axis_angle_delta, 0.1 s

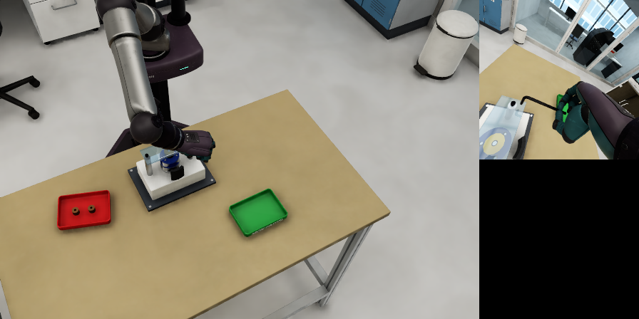R 600 -31 195, -8 13 -99, 18 98 12, 0, tips 17 38 105, 19 52 107, 7 45 63, -10 43 56, -22 42 51. Base. Camera 1347 -325 1255, -52 29 -80, 43 90 5

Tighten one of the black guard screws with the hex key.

position: -0.8 -0.1 -0.3; rotation: -0.87 0.49 0.00 0.7; gripper: 0.0; thumb: 0.2 1.1 -0.6; index: 0.3 -1.1 -0.7; middle: 0.0 0.0 0.0; ring: 0.0 0.0 0.0; little: 0.0 0.0 0.0
base: 0.0 0.0 0.0
